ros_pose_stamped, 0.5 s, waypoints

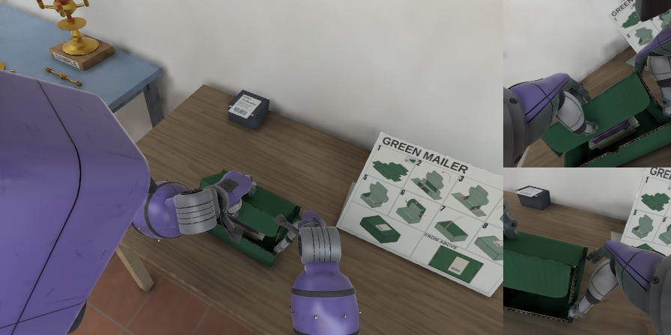R 587 -101 83, -10 35 -93, 100 3 -9, 96, tips 17 -14 122, 23 106 124, 6 106 125, -10 40 66. L 542 30 153, 26 5 -96, -95 -16 -27, 46, tips 15 -16 124, 24 -77 125, 6 -77 125, -10 -41 66. Base. Camera 210 -216 788, 53 36 -77, 62 -78 6
right_pose: {position: {x: 0.5872, y: -0.1006, z: 0.0829}, orientation: {x: -0.692, y: -0.698, z: -0.090, w: 0.159}}
right_gripper: {position: 0.0960}
right_thumb: {thumb_x: 0.0168, thumb_y: -0.0135, thumb_z: 0.1217}
right_index: {index_x: 0.0233, index_y: 0.1057, index_z: 0.1243}
right_middle: {middle_x: 0.0063, middle_y: 0.1063, middle_z: 0.1251}
right_ring: {ring_x: -0.0097, ring_y: 0.0400, ring_z: 0.0663}
left_pose: {position: {x: 0.5423, y: 0.0300, z: 0.1527}, orientation: {x: -0.757, y: 0.639, z: -0.086, w: 0.104}}
left_gripper: {position: 0.0461}
left_thumb: {thumb_x: 0.0150, thumb_y: -0.0162, thumb_z: 0.1241}
left_index: {index_x: 0.0238, index_y: -0.0773, index_z: 0.1250}
left_middle: {middle_x: 0.0064, middle_y: -0.0774, middle_z: 0.1254}
left_ring: {ring_x: -0.0099, ring_y: -0.0407, ring_z: 0.0656}
base: {forward: 0.0000, left: 0.0000, turn_left: 0.000}

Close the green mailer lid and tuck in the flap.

right_pose: {position: {x: 0.5871, y: -0.1004, z: 0.0721}, orientation: {x: -0.692, y: -0.700, z: -0.098, w: 0.148}}
right_gripper: {position: 0.0896}
right_thumb: {thumb_x: 0.0099, thumb_y: -0.0065, thumb_z: 0.1227}
right_index: {index_x: 0.0233, index_y: 0.1058, index_z: 0.1245}
right_middle: {middle_x: 0.0066, middle_y: 0.1068, middle_z: 0.1256}
right_ring: {ring_x: -0.0100, ring_y: 0.0404, ring_z: 0.0667}
left_pose: {position: {x: 0.5288, y: 0.0272, z: 0.1228}, orientation: {x: -0.740, y: 0.624, z: -0.161, w: 0.191}}
left_gripper: {position: 0.0310}
left_thumb: {thumb_x: 0.0159, thumb_y: -0.0227, thumb_z: 0.1233}
left_index: {index_x: 0.0238, index_y: -0.0773, index_z: 0.1260}
left_middle: {middle_x: 0.0064, middle_y: -0.0771, middle_z: 0.1253}
left_ring: {ring_x: -0.0099, ring_y: -0.0397, ring_z: 0.0667}
base: {forward: 0.0001, left: 0.0001, turn_left: 0.000}
